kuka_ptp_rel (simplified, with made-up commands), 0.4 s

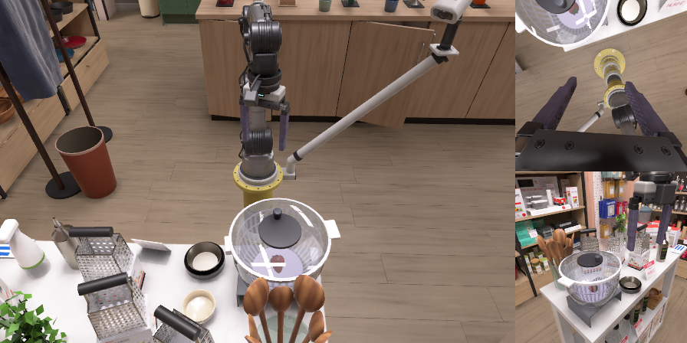R joints -2 -9 1 90 0 97 -152, 261 11 322, 3 0 -100, -42 -91 -1, 80. Camera 915 -9 828, -74 1 -68, 1 100 0

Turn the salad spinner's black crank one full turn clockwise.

PTP_REL {A1 -0.40, A2 2.15, A3 0.35, A4 -1.53, A5 0.03, A6 -0.98, A7 -1.59}
GRIP(69.0)
